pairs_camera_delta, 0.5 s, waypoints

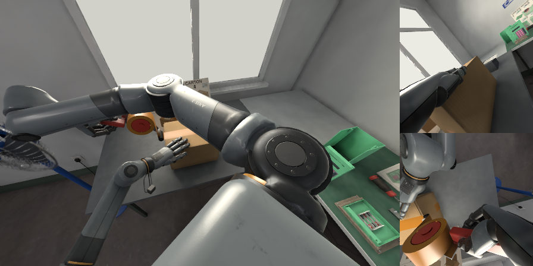R -350 -44 540, 55 -30 78, -33 77 54, 15, tips 19 30 124, 25 63 124, 6 61 124, -13 53 119. L -114 130 636, 31 33 89, -59 80 -9, 28, tips 58 -103 74, 33 -143 96, 6 -153 101, -22 -144 97. Base. Head -45 48. Camera 676, 0 -67 -74

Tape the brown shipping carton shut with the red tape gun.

R: position x=-6 y=+20 z=+27 rotation rx=+4.0 ry=+10.7 rz=-8.2 grip=-15 thumb thumb_x=+0 thumb_y=+35 thumb_z=-16 index index_x=-1 index_y=-20 index_z=-8 middle middle_x=+0 middle_y=-12 middle_z=-5 ring ring_x=+0 ring_y=+0 ring_z=+0 | L: position x=-2 y=+7 z=+5 rotation rx=-1.6 ry=-0.9 rz=+0.8 grip=-15 index index_x=-1 index_y=+7 index_z=+8 middle middle_x=+0 middle_y=+4 middle_z=+4 ring ring_x=+0 ring_y=+3 ring_z=+3 | base forward=+0 left=+0 turn_left=+0.0
